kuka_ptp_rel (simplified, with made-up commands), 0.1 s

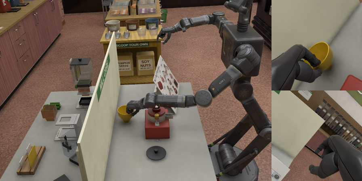R joints 98 94 -95 124 48 -36 48, 468 -385 361, 50 5 -87, 86 7 50, 22, tips 15 21 124, 15 73 125, 7 43 74, -10 40 66, -22 39 60. L joints 49 19 -38 48 64 -36 -31, 684 168 83, 25 -15 -96, -82 49 -29, 0, tips 15 -38 124, 24 -50 125, 6 -52 125, -10 -40 63, -21 -39 57. Torso joints 385. Base. Camera 538 1673 1133, 6 -86 -50, -100 -3 -7

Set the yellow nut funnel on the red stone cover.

R: GRIP(22.1)
L: PTP_REL {A1 0.09, A2 0.29, A3 -0.05, A4 0.77, A5 -0.47, A6 -0.45, A7 0.87}
L: SET_ring({ring_x 0.1, ring_y 0.1, ring_z -1.5})
L: SET_little({little_x 0.6, little_y -0.1, little_z -1.6})
